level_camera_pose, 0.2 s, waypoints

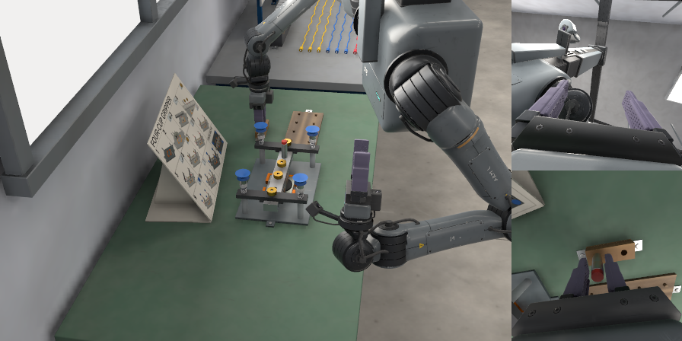R -29 1135 1959, 0 100 0, 20 0 98, 29. L 178 713 1099, 8 -95 31, -13 -32 -94, 94. Base. Camera 1191, -2 56 83, 100 4 0
R493784740500600500520500598029 L544678525508405531487468406094 B500500500

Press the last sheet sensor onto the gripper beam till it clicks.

R493784740500600500520500598000
